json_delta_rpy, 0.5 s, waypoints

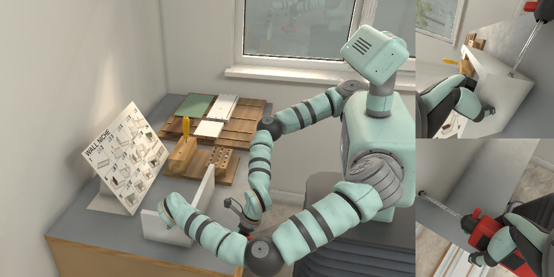R 395 212 41, 36 68 -63, -6 -66 -75, 19, tips 13 7 104, 18 43 100, 4 35 90. L 599 181 86, 39 -1 -92, 3 100 0, 11, tips 11 -24 104, 20 -48 105, 5 -48 106. Base. Camera 268 936 912, 22 -82 -52, -97 -25 -2

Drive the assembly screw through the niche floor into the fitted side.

{"right": {"position": {"x": 6.4, "y": 0.1, "z": 1.5}, "rotation": {"roll": 1.5, "pitch": 0.3, "yaw": 0.7}, "grip": 0.05, "thumb": {"thumb_x": 1.8, "thumb_y": 4.8, "thumb_z": 0.8}, "index": {"index_x": -2.1, "index_y": -15.7, "index_z": -10.3}, "middle": {"middle_x": -0.9, "middle_y": -12.5, "middle_z": -14.2}}, "left": {"position": {"x": -4.4, "y": 0.1, "z": -2.0}, "rotation": {"roll": 0.3, "pitch": 0.1, "yaw": -0.3}, "grip": 0.00, "thumb": {"thumb_x": 7.4, "thumb_y": -40.2, "thumb_z": -24.0}, "index": {"index_x": -4.9, "index_y": 19.8, "index_z": -10.2}, "middle": {"middle_x": -1.9, "middle_y": 20.8, "middle_z": -13.7}}}
